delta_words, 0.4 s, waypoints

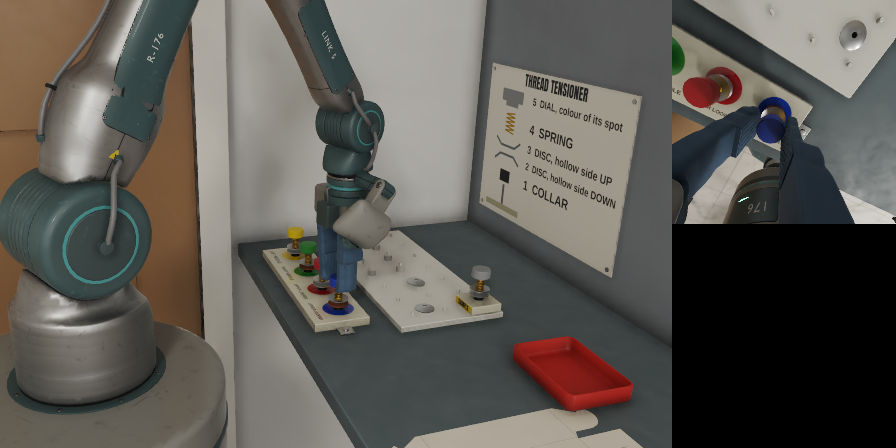R 24 453 1011, 0 100 -1, 55 0 -84, 28. Base. Camera 517, 1 33 94, 100 -2 0

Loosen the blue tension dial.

R left 2 away 1 tipaway 0 open 10 B500500500
